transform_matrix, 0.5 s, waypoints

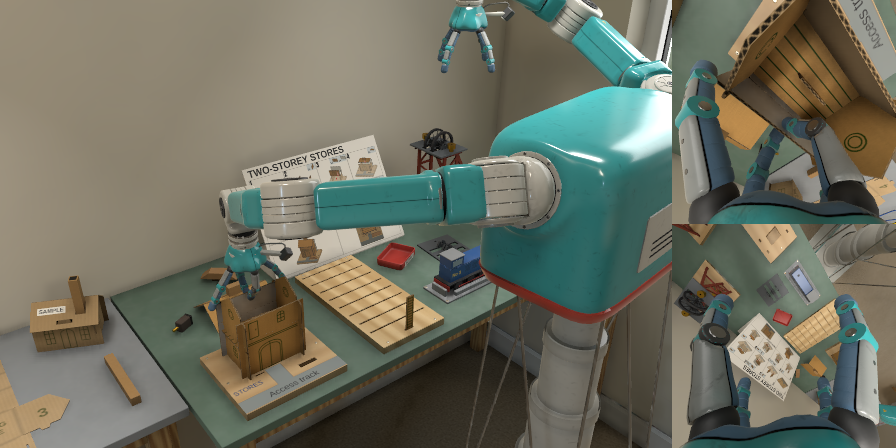R 446 -150 539, 0 0 -100, 0 100 0, 126, tips 0 -73 123, 72 0 123, 0 72 123, -72 0 123. L 508 450 146, 1 -1 -100, -100 9 -2, 0, tips 0 6 122, 85 0 117, 0 -6 123, -86 0 117. Base. Camera -500 1062 931, 67 -57 -47, -66 -75 -2
right matrix: -1.000 0.000 -0.004 0.446 0.000 1.000 -0.001 -0.150 0.004 -0.001 -1.000 0.539; gripper: 0.126; thumb: 0.000 -0.073 0.123; index: 0.072 0.000 0.123; middle: 0.000 0.072 0.123; ring: -0.072 0.000 0.123
left matrix: -0.093 -0.996 0.014 0.508 -0.996 0.093 -0.007 0.450 0.005 -0.015 -1.000 0.146; gripper: 0.000; thumb: 0.000 0.006 0.122; index: 0.085 0.000 0.117; middle: 0.000 -0.006 0.123; ring: -0.086 0.000 0.117
base: 0.000 0.000 0.000

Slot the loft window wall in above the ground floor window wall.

right matrix: -1.000 0.001 -0.002 0.445 0.001 1.000 0.000 -0.150 0.002 0.000 -1.000 0.539
left matrix: -0.101 -0.995 0.010 0.508 -0.995 0.101 -0.009 0.450 0.008 -0.011 -1.000 0.150; gripper: 0.004; thumb: 0.000 0.010 0.123; index: 0.084 0.000 0.117; middle: 0.000 -0.009 0.123; ring: -0.086 0.000 0.116
